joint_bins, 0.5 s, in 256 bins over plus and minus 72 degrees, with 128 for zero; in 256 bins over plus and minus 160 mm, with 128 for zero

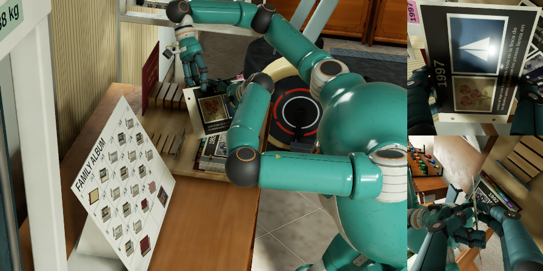R joints 106 93 -66 89 143 -98 97, 445 -290 211, -26 59 -76, 30 -70 -65, 6, tips 0 -12 145, 12 11 146, -12 11 147. L joints 114 18 -63 107 56 -68 47, 385 -270 153, 29 -68 -67, -22 63 -74, 126, tips 0 83 140, 12 -82 142, -12 -82 142. Torso joints 393. Base. Camera 691 1389 1104, -13 -84 -53, -99 12 5

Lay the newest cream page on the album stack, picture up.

133 123 130 112 125 115 124 35 128 123 129 128 132 129 128 133 128 128 128 128 128 129 128 128 255 128 128 128 128 128 128 128 128 128 128 128 128 128
